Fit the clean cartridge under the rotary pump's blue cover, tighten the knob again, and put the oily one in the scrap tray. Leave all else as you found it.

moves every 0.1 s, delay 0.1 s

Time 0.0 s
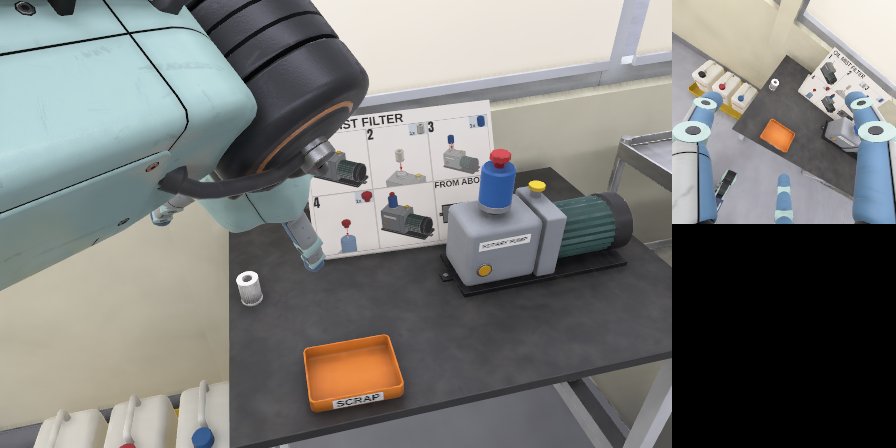C534 R478555346479567571596501527142t500418647i571541647m429541647e443513229

hold
B500499500
B500497500
B501494500
B501491500
B502487500
B502484500
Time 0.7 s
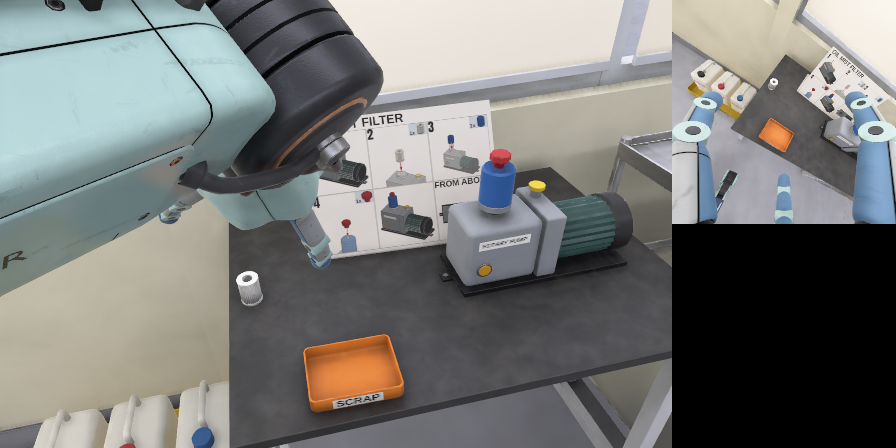C534 R481555348479567571596501527142t500418647i571541647m429541647e446513231

B502482500
B503479500
B503477500
B503474500
B503472499
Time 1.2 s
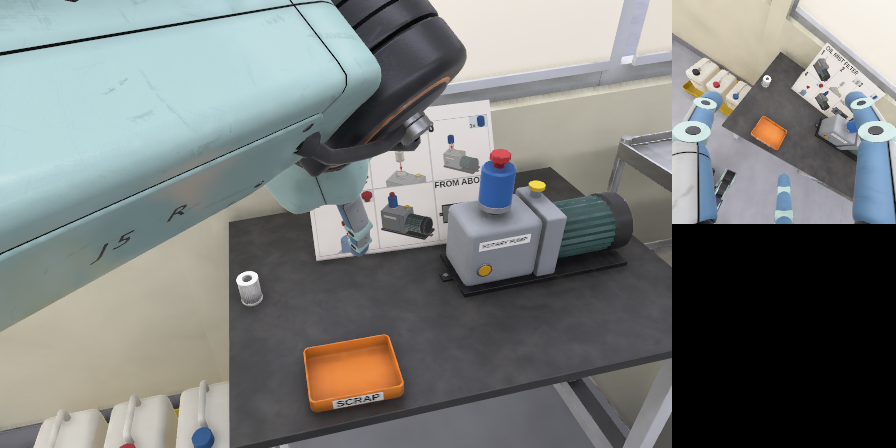C534 R492555352479567571596501527142t500418647i571541647m429541647e457513236

B504470499
B504468500
B504467500
B505465500
B505464500
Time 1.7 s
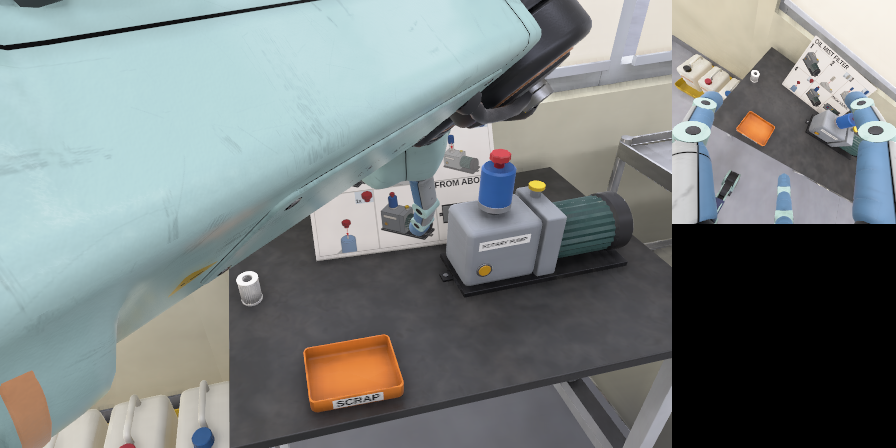C534 R506555358479567571596501527142t500418647i571541647m429541647e470513241

B505462500
B505461499
B505461499
B505461500
B504461500
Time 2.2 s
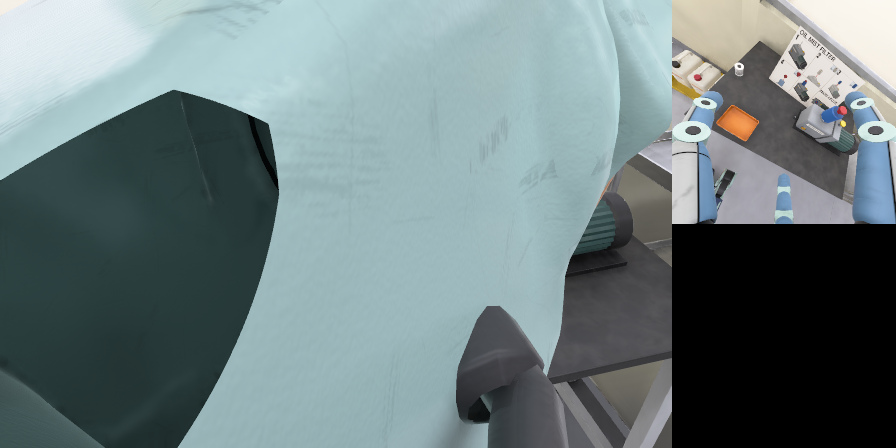C534 R527555368479567572596501527142t500418647i571541647m429541647e493513251

B504461500
B505462500
B505462500
B505463500
B505465499
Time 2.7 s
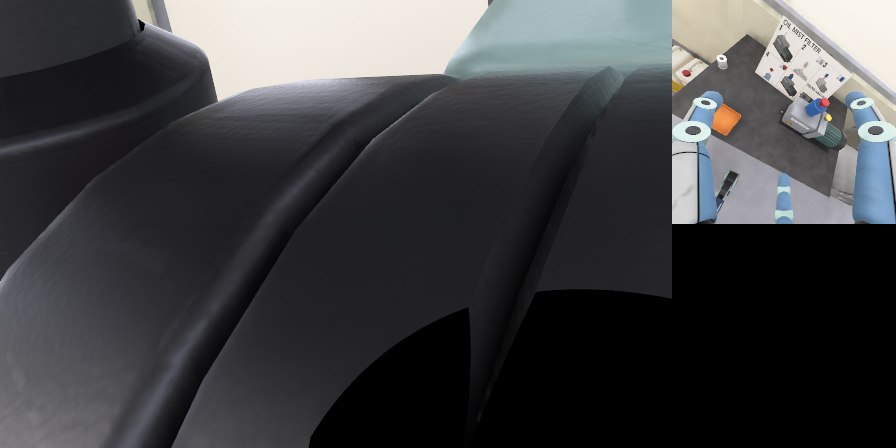C534 R547555376479567571596501527142t500418647i571541647m429541647e513513260

B504466499
B504467500
B504469500
B504472500
B503474500
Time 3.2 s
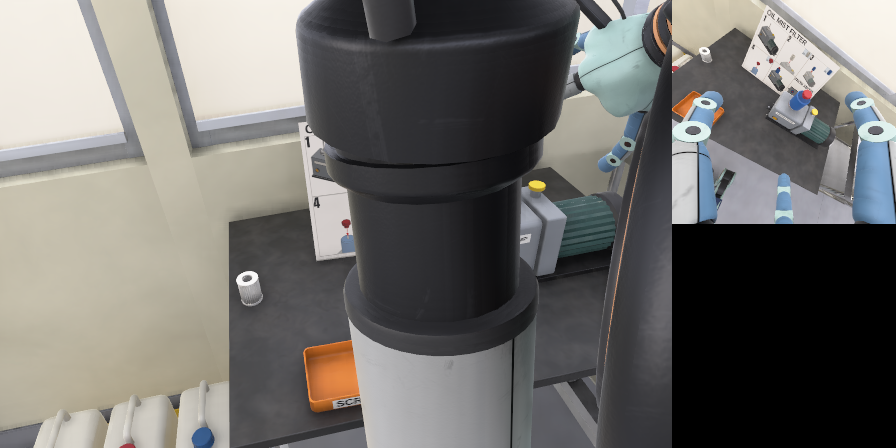C534 R564555383479567572596501527142t500418647i571541647m429541647e529513267

B503476500
B503479500
B502481500
B502484500
B502487500
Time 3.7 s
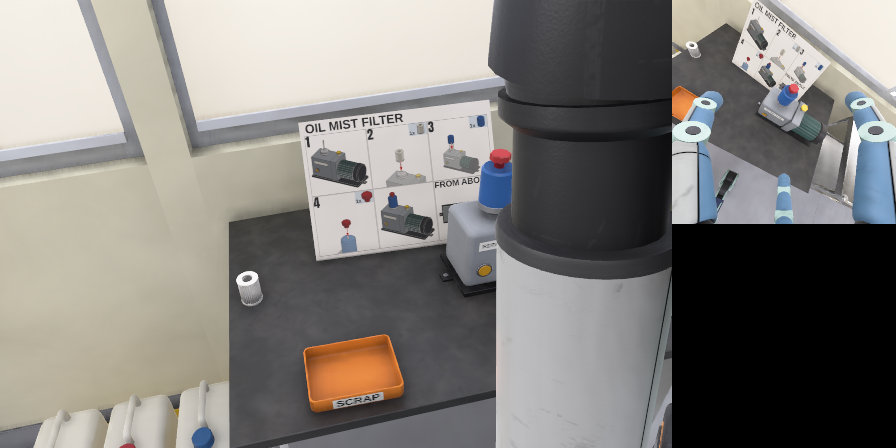C534 R575555388479567571596501527142t500418647i571541647m429541647e539513271

B501491500
B500493500
hold
hold
hold
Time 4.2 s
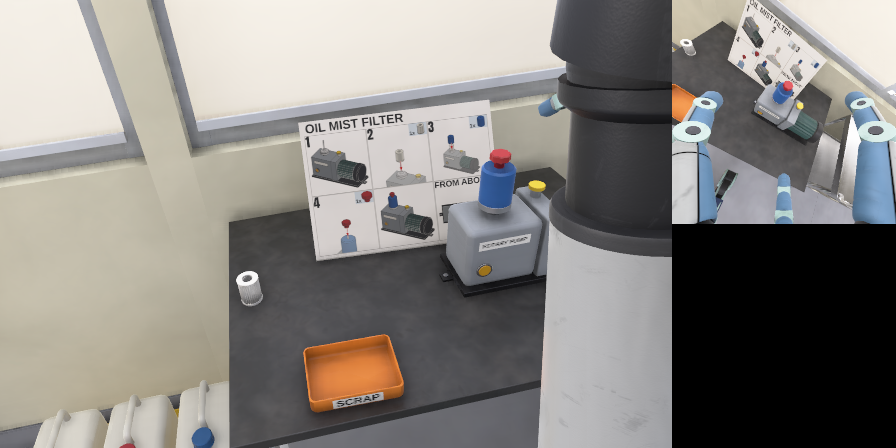C534 R579555389479567572596501527142t500418647i571541647m429541647e542513272

R495502503498500500500t500504500i496498500m504498500
R492504508495501500500t500512500i490494500m510494500
R486508515491502499500i490494500m510494500
R480512524488502499500t500510499i491495499m509495499
R479514532485502499500t500507500i491495500m509495500
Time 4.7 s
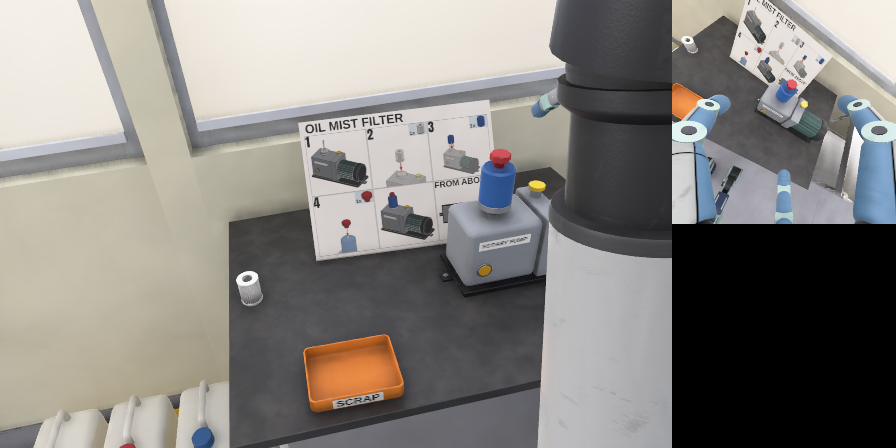C534 R573558394481574565597503525125t500429647i561535647m439535647e557509273

R482516538483503498500t500505500i490495500m510495500
R485518541482504497500t500505500i490494500m510494500
R490518542483504497500t500506500i490494500m510494500
R495518543483504498500t500507500i490494500m510494500
R498518544482505498500t500508500i491495500m509495500
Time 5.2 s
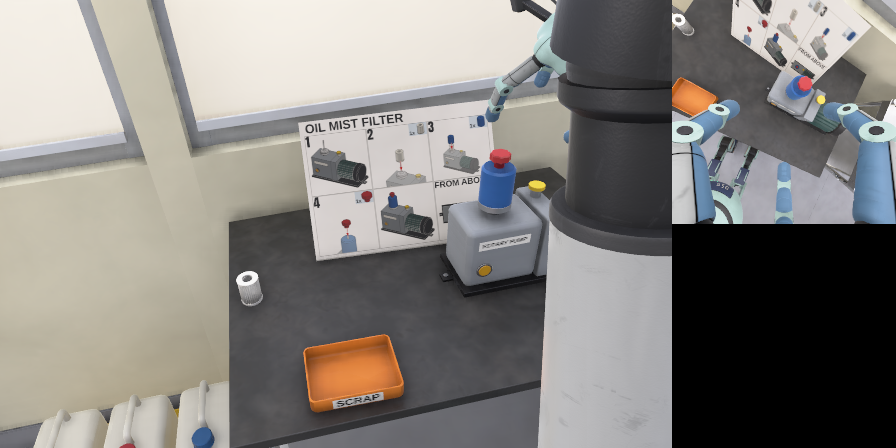C534 R565566412488590541598504519100t500438647i548528647m452528647e569504299

R501518544483505497500t500509500i496498500m504498500
R503519545483504496500t500509500i496498500m504498500
R505517541484503497500t500509500
R505515537487503497500t500501500i494496499m506496499
R504511526491503498500t500512498i481489495m519489495
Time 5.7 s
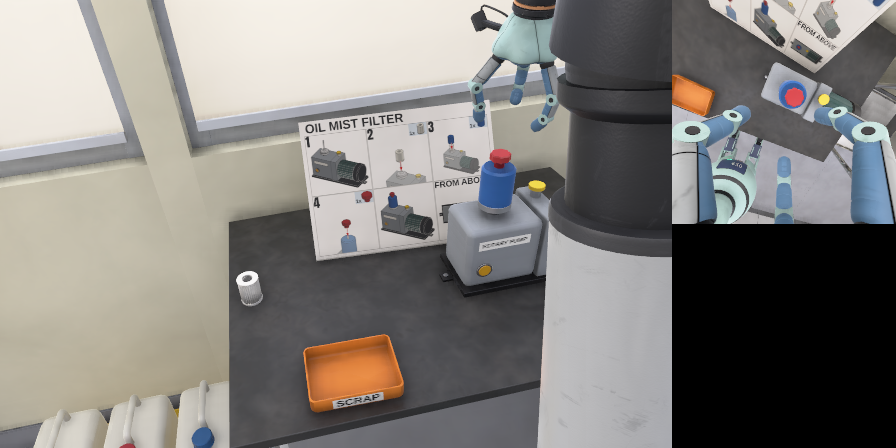C534 R566577436498600507600502509077t500452647i539523647m461523647e569519348

R502506514495501499500t500505499i495497499m505497499
R502502505498500499500t500502500i505503501m495503501
R501500502
hold
hold
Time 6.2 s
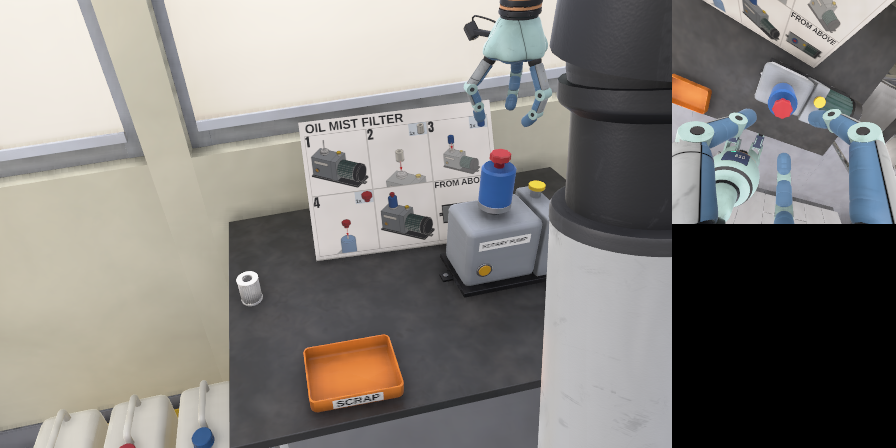C534 R567580442500600500600500507069t500456646i536521646m464521646e569524355

R500500500
hold
hold
R500503500500504500500t500505500i496497500m504497500
R500508499500508500500
R499513499500512500500t500505500i496497500m504497500
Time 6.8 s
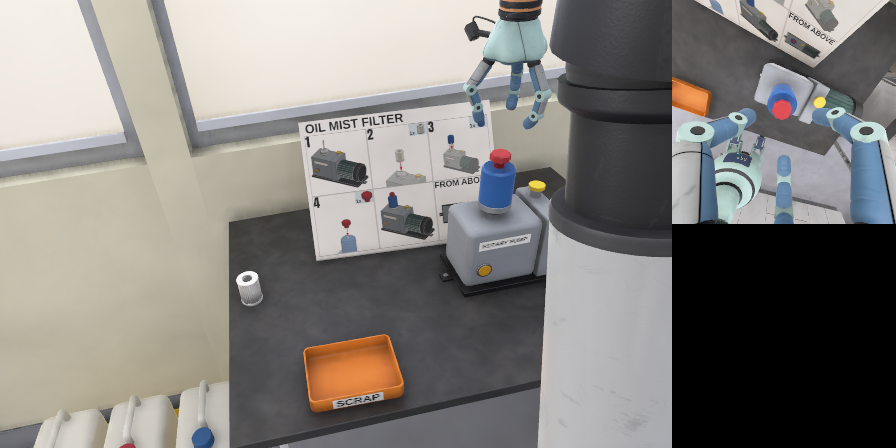C534 R567582442500600500600500501068t500458647i536521647m464521647e569524355

R499517499500516500500t500505500i495498500m505498500
R499520499500518500500t500505500i495498500m505498500
R499522499500517500500t500505500i495498500m505498500
R499523499500516500500t500505500i495497500m505497500
R499524500500516500500t500505500i496497500m504497500
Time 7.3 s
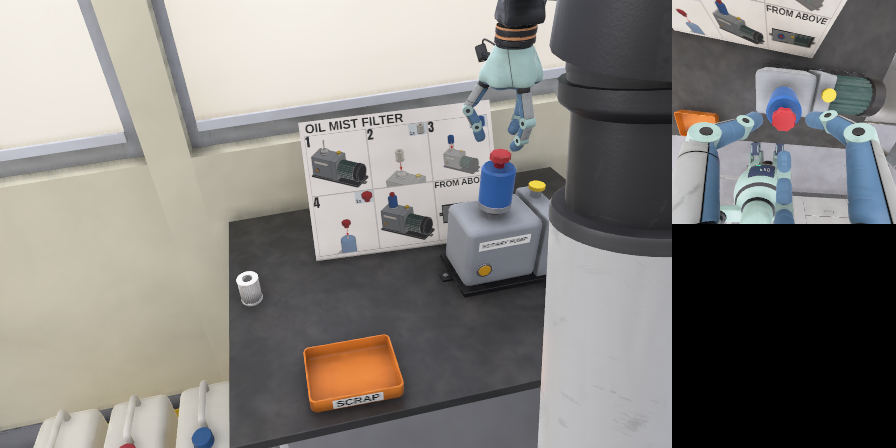C534 R566592442500600500596500473055t500465647i531518647m469518647e569524354

R500519500500512500500t500505500i496497500m504497500
R500513500500507500500t500505500i495497500m504497500
R500506500t500505500m505498500
Rt500505500i495498500m505498500
Rt500505500i495497500m505498500
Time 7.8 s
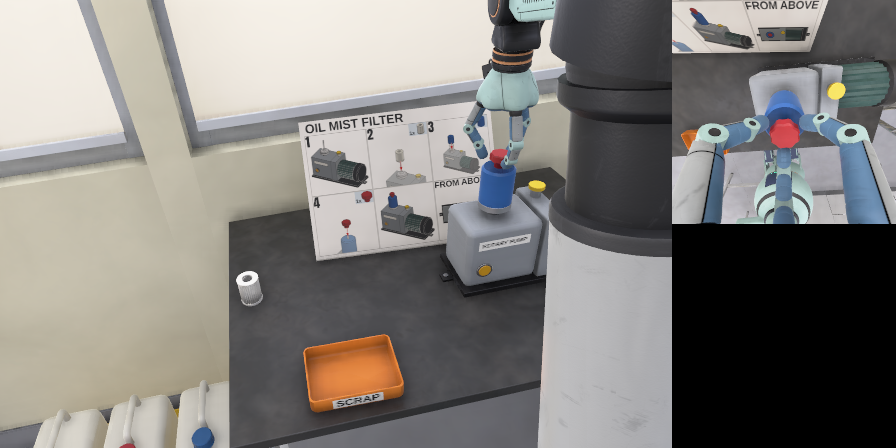C534 R566599441500600500591499458040t500473647i525514647m476514647e569524355

Rt500505500i495497500m504497500
Rt500505500i495497500m504497500
Rt500505498i493496497m507496497
Rt500517492i478487487m522487487
R500500500500497500500t500528484i465480475m535480475
R500500500500478500500t500531481i462478470m538478470
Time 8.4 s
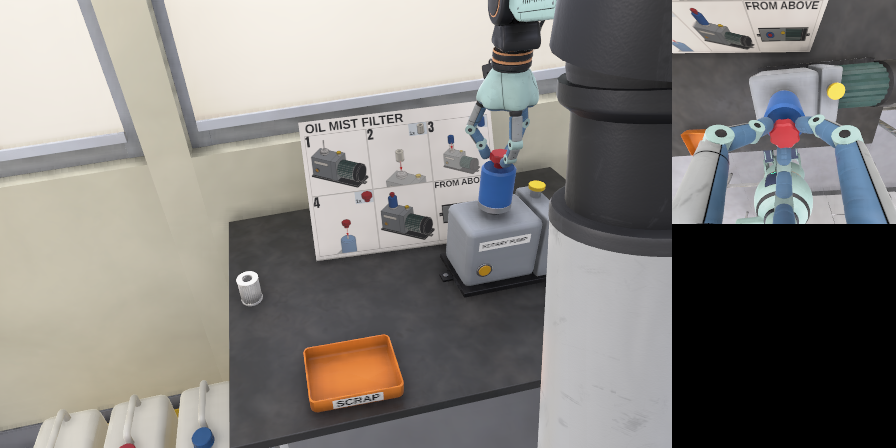C534 R566599441500600500591499459030t500478646i520512646m480512646e569524355

R500499500500457500500i463478471m537479471
R500499500500447500500t500529482i464478471
R500499500500445500500m538480471
R500499500500445500500m538481471
R500499500500445500500
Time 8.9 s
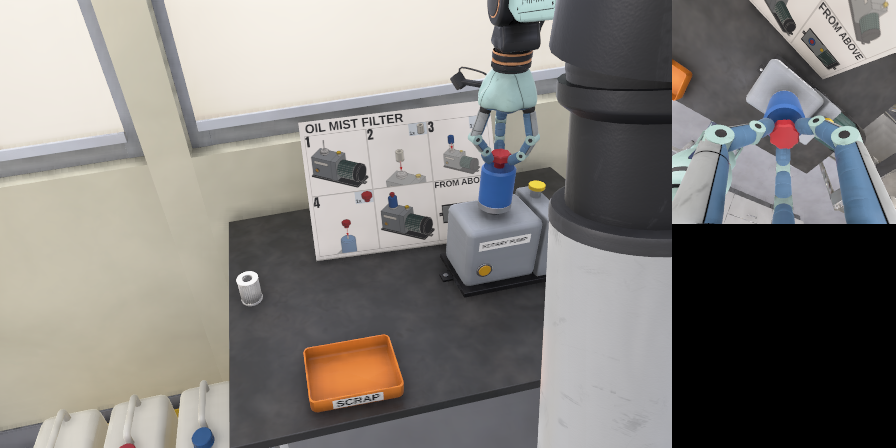C534 R566599441501600500591500541029t500479645i519512646m479511646e569524355

R500499501500446500500
R500499501500446500500
R500499501500446500500
R500499501500445500500
R500499501500446500500
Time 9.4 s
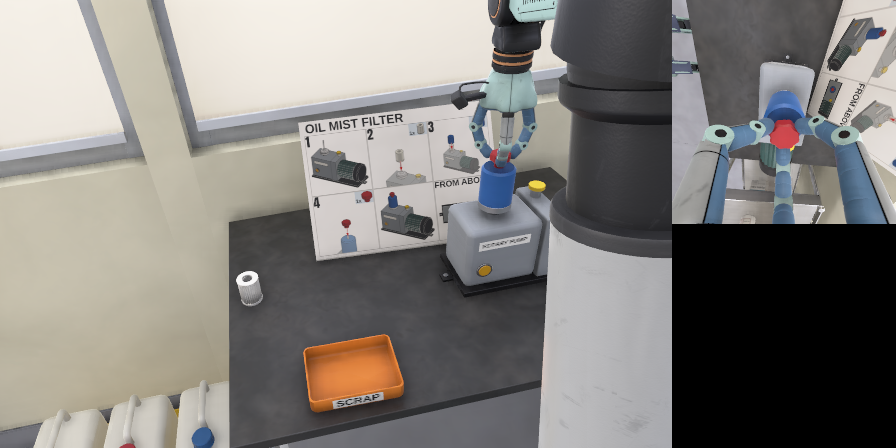C534 R566599441500600500500500600029t500479646i519512646m479511646e569524355

R500499501500447500500
R499499502500445500500
R499499502500446500500i465477471m538482471
R499499501500445500500
R499499501500446500500
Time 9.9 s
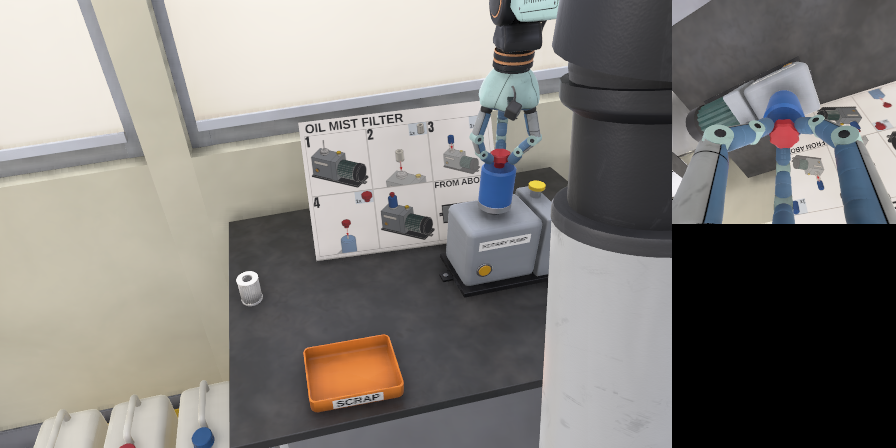C534 R567599441500600500415500552029t500478646i520511646m480511646e569524355

R499499501500446500500
R499499501500446500500
R498499501501446500500
R498499500501446500500
R499499500500445500500
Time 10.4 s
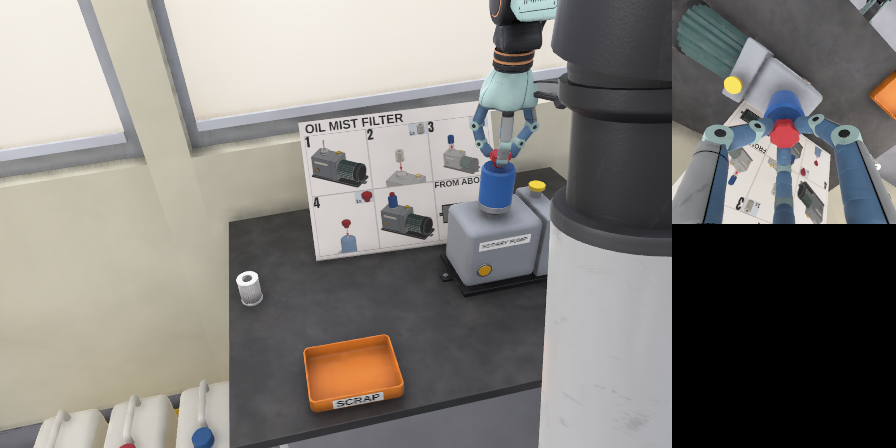C534 R567599441500600500407500463029t500478646i520511646m481511646e569524355

R499499500500446500500
R499499500501446500500
R499499500501449500500
R499499500500468500500
R499499500500489500500
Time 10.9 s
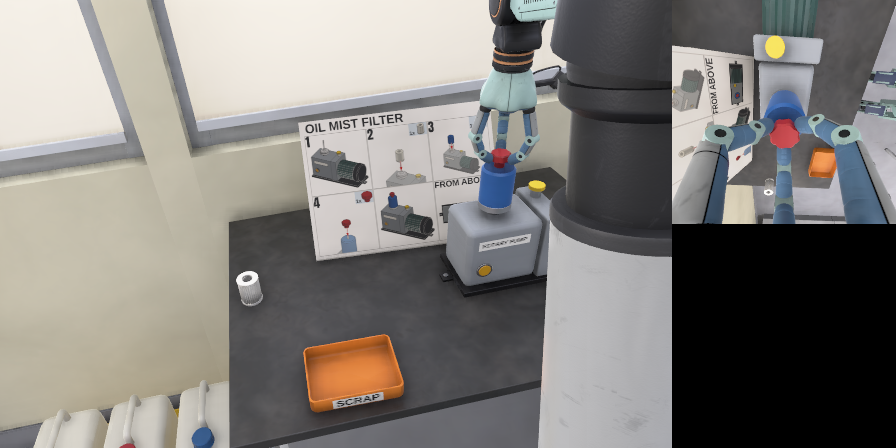C534 R566599442500600500480500402029t500478645i520511646m481511646e569524355

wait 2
R499499500500500500500t500516493i479488489m521490489
Rt500501500i499500500m501500500
Rt500498500i501501500m498501500
Rt500496500i503502500m497502500
Rt500491500i507504500m492504500
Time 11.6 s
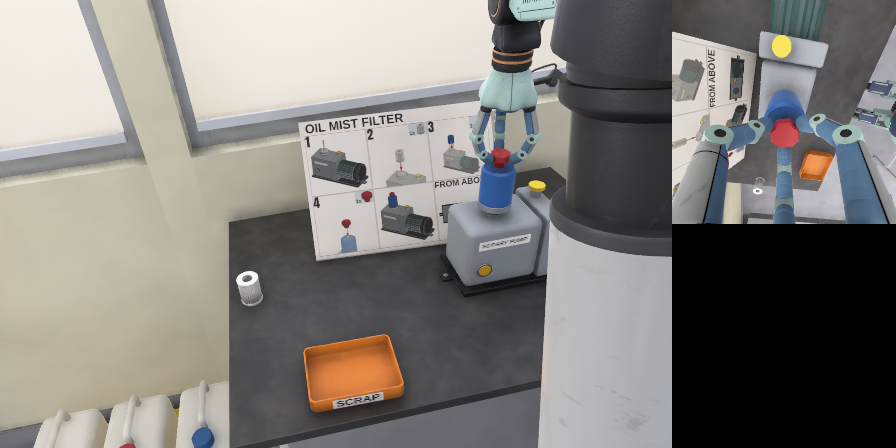C534 R566599442500600500481500402033t500477646i522512647m479513646e569524355

Rt500489500i508505499m492504500
Rt500493500i506504499
Ri502502500
R500500500500512500500
R500500500500535500500
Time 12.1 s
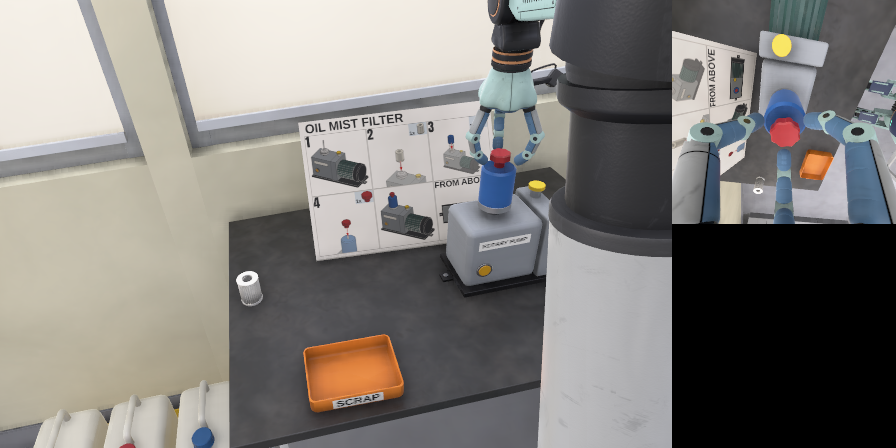C534 R566599442500600500479500402052t500466646i530517646m471517646e569524355

R500500500500550500500
R500500500500554500500
R500500500500555500500
R500500500500555500500
R500500500500555501500
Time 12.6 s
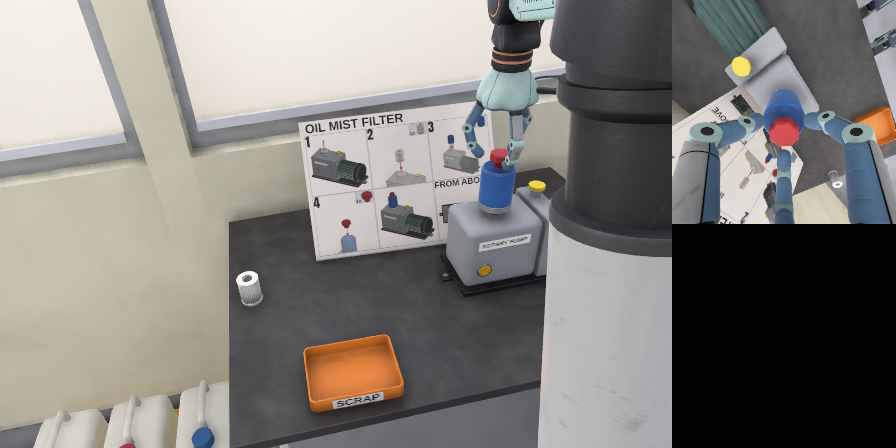C534 R566599442500600500413500451052t500466646i529517647m471517646e569524355

R500500500500555501500
R501500500500555500500
R500500500500554500500
R500500500500555500500
R500500500500556500500
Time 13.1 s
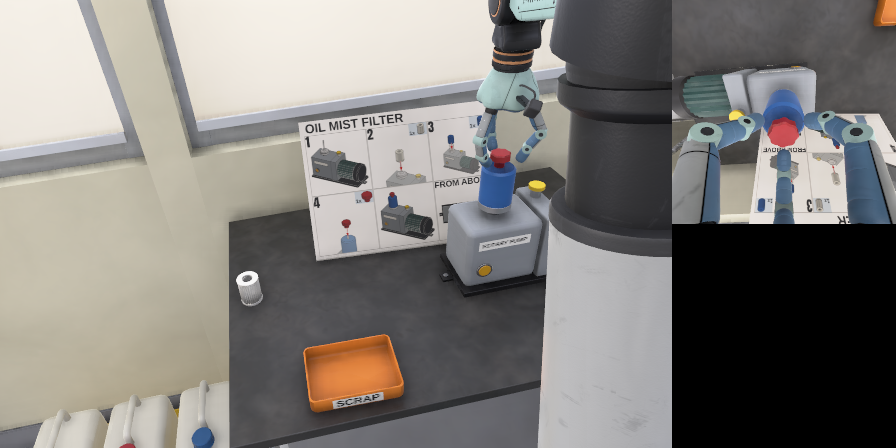C534 R566599442500600500413500550052t500466646i529517647m471517646e569524355

R500500500500556501500
R500500500500554501500
R500500500500555500500
R500500500500555500500
R500500500500554501500
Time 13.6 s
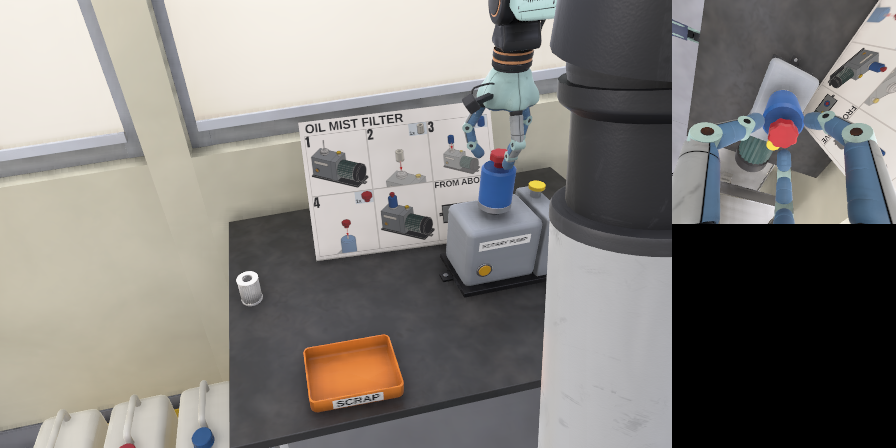C534 R566599442500600500501500600052t500466646i529517647m471517646e569524355

R500500500500555501500
R500500500500556500500
R500500500500555500500
R500500500500555500500
R500500500500555500500
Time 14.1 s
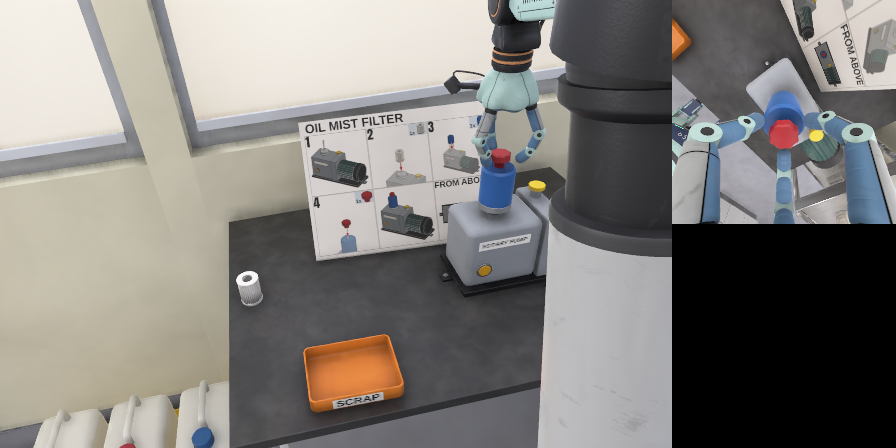C534 R566599442500600500587500550052t500466646i529517647m471517646e569524355

R500500500500555500500
R500500500500555500500
R500500500500543500500
R500500500500520500500
hold
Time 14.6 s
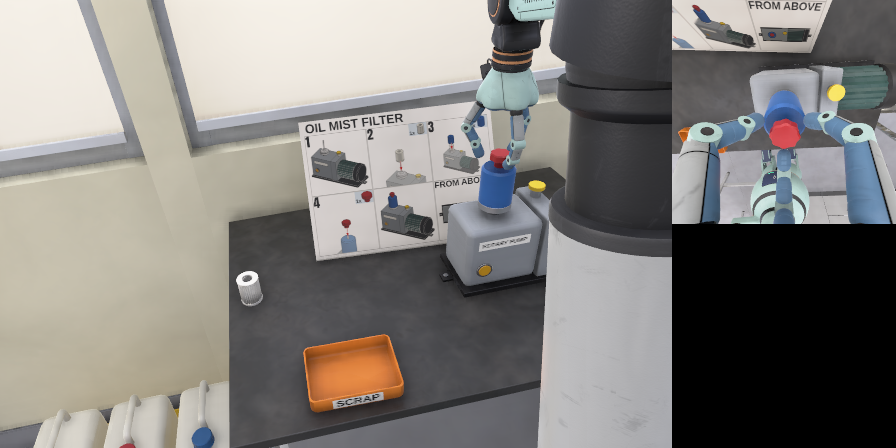C534 R566599442500600500588500453052t500466646i529517647m471517646e569524355

hold
Rt500504500i496497500m504498500
hold
Ri496497500
Rt500504501i496498500m503498501
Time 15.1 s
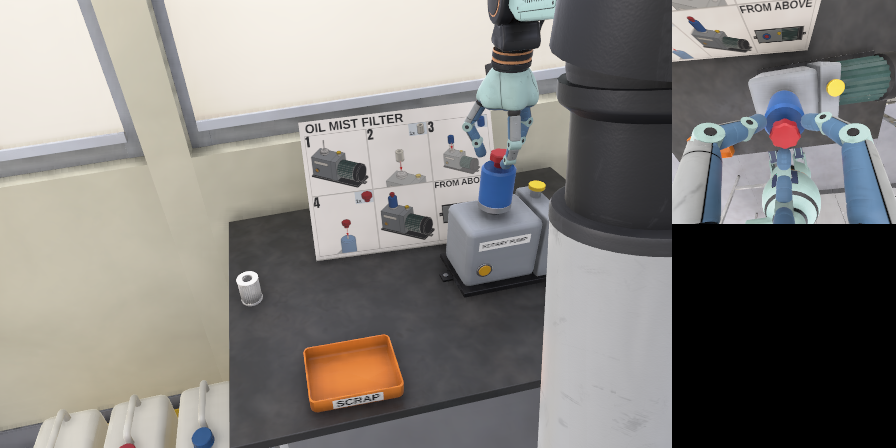C534 R566599442500600500588499452045t500470646i526515647m474515646e569524355

Ri496498500m503498501
Rt500504500i496498500m504498500
Rt500505500i496498500m505497500
Rt500506500i496498500m505497500
Rt500505500i499500500m502499500
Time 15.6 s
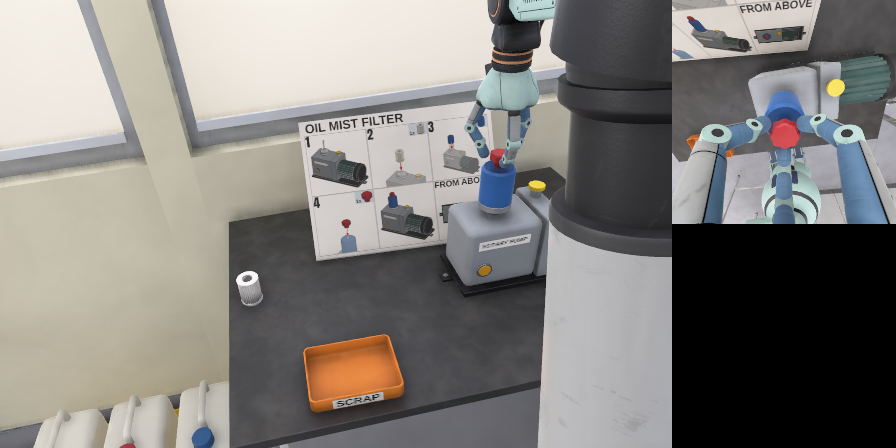C534 R566599442500600500588499453033t500476647i522512647m478513647e569524355

Rt500501499i498499499m502499499
R500500500t500512494i483490491m517490491
Rt500524487i469482480m531482480
R500500500500496500500t500531481i461478470m539477469
R500499500500477500500i462479471m538478470
R500499500500456500500t500530482
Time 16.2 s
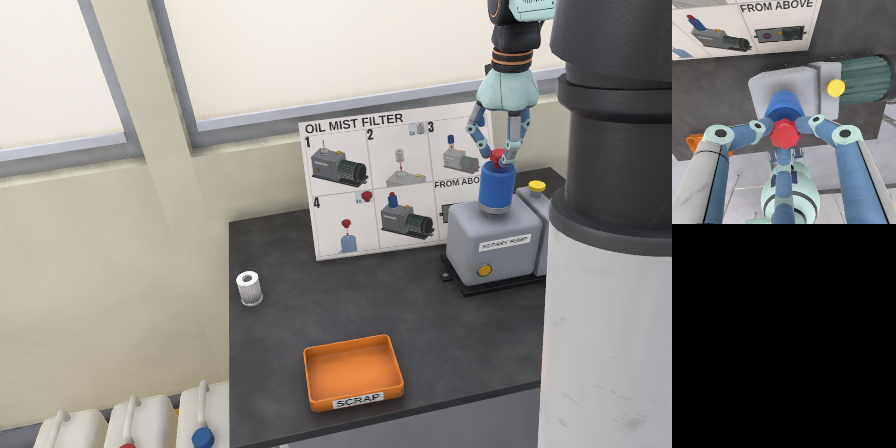C534 R566599441500600500591499459029t500479646i520512646m480511646e569524355

R500499500500446500500m538480470
R500499500500446500500i464478471
R500499500500445500500
R500499500500445500500
R500499501500445500500
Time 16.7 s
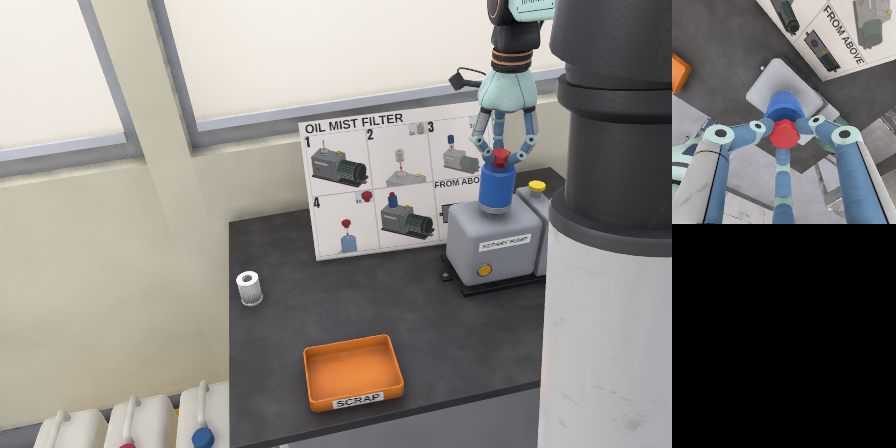C534 R566599441501600500589500546029t500479645i519512646m479510646e569524355

R500499501500445501500
R500499501500444501500m539481470
R500499501500446500500
R500499501500445500500
R500499501500444500500
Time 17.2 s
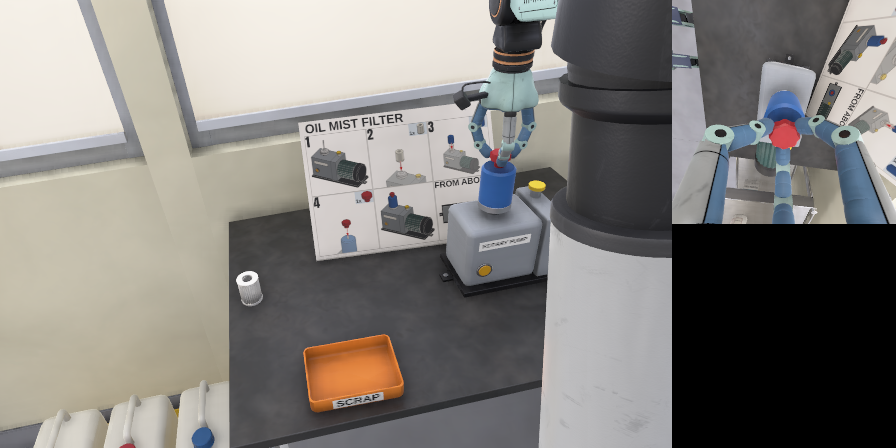C534 R566599441500600500495500600029t500479645i519512646m479510646e569524355

R499499502501445500500
R499499502501445500500
R499499501500445500500
R499499501500444500500i464478471m539482470
R498499501500445500500
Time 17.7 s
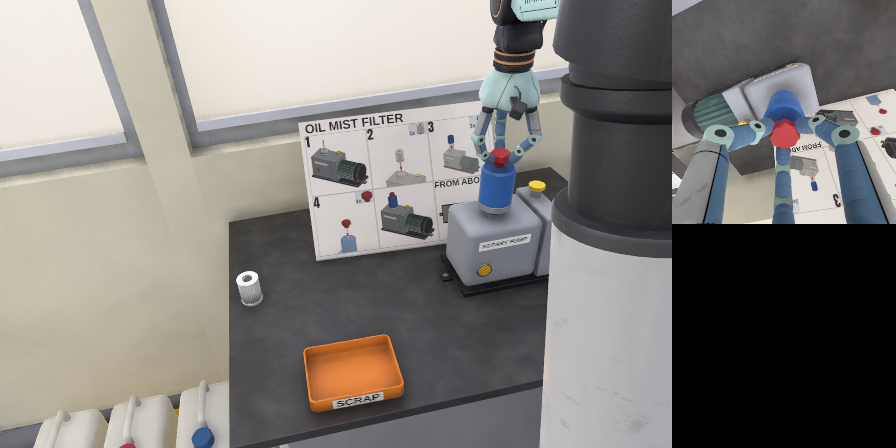C534 R567599441500600500411500545029t500479645i519511646m480510646e569524355

R498499501500446500500
R498499501500444500500
R498499500501444500500
R498499500501445500500
R498499500500445500500
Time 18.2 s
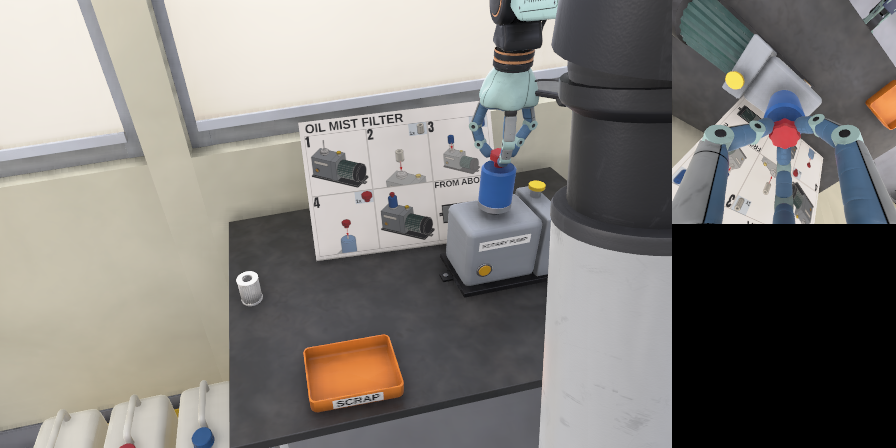C534 R567599442500600500416500445028t500479645i520511646m480511646e569524355

R498499500500446500500
R499499500500448500500
R499499499501467500500
hold
R499499500500499500500
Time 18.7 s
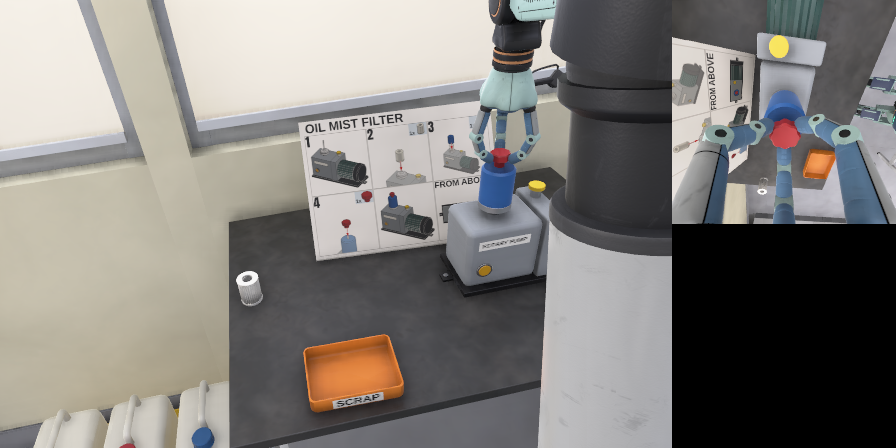C534 R566599442500600500481500402029t500479645i520511646m481511646e569524355

hold
R499499499500500500500
hold
Rt500523488i470483481m531485481
Rt500508496i489494495m512494495
Rt500499500i501500500m499500500
Rt500497500i502501500m497502500
Rt500496500i503503500m496503500
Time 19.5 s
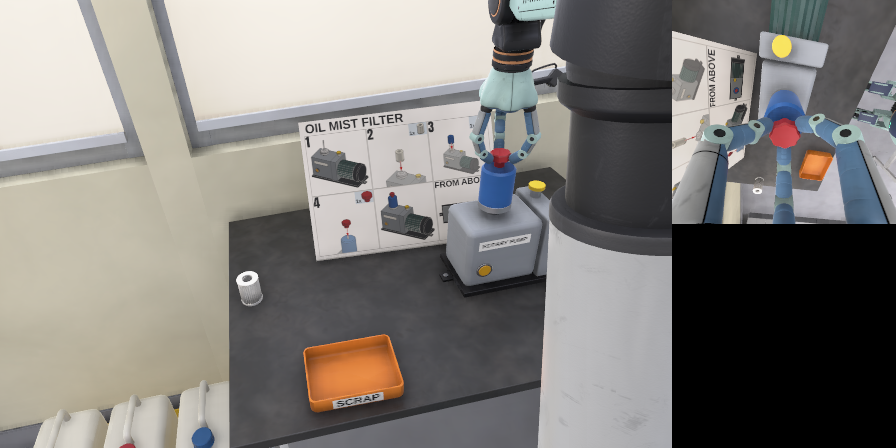C534 R566599441500600500482500402031t500477646i522511646m480511646e569524355

Rt500491500i507505500m492505500
Rt500490500i507506500
Rt500494500i505503500
hold
hold
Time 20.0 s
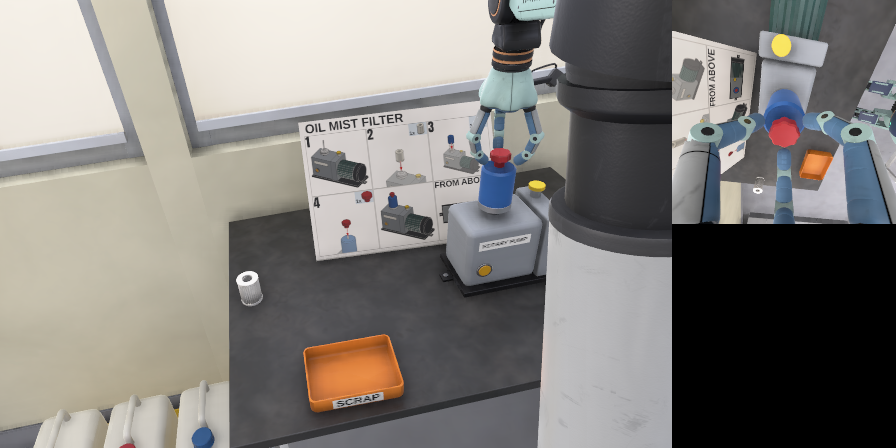C534 R566599441500600500482500402051t500466646i529517646m471517646e569524355

R500500500500504500500t500500501
R500500501500523500500
R500500501500544500500i499500500
R500500500500553500500
R500500499500555500500
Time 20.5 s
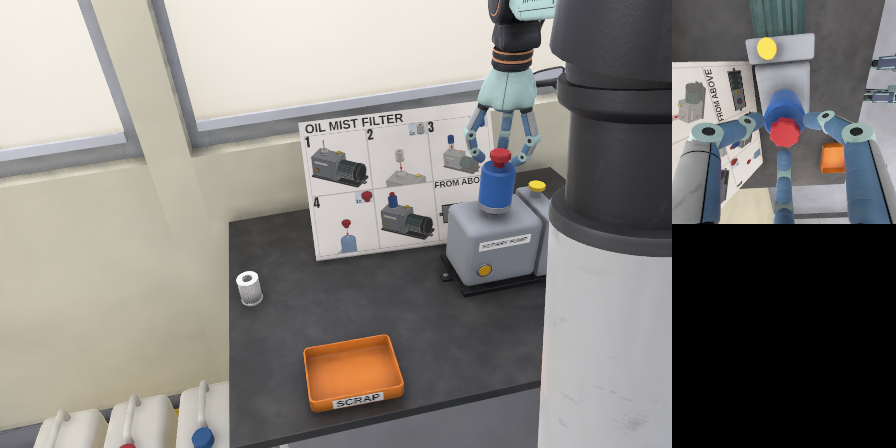C534 R566599442500600500441500419052t500466647i529517646m471517646e569524355

R500500500500556501500
R500500500500556501500
R500500500500555500500
R500499500500555500500
R500500500500554500500
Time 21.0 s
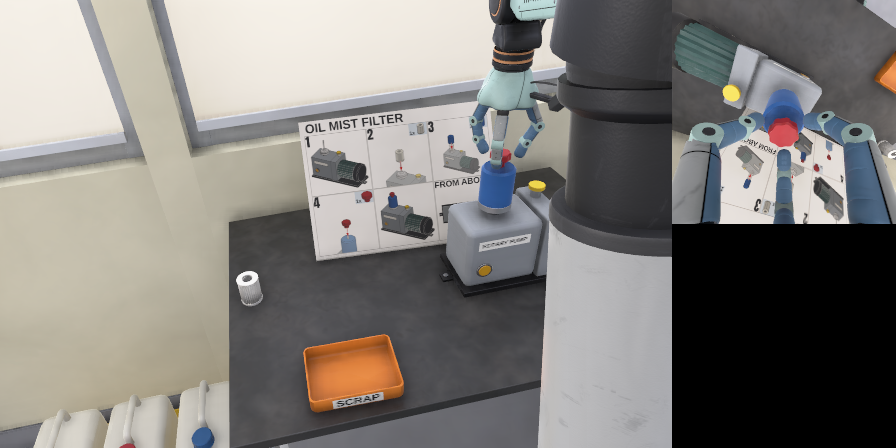C534 R566599441500600500401500511051t500466647i529517646m471517646e569524355

R500500500500555500500
R500500500500554501500
R500500500500556501500
R500500500500555500500
R500500500500555500500
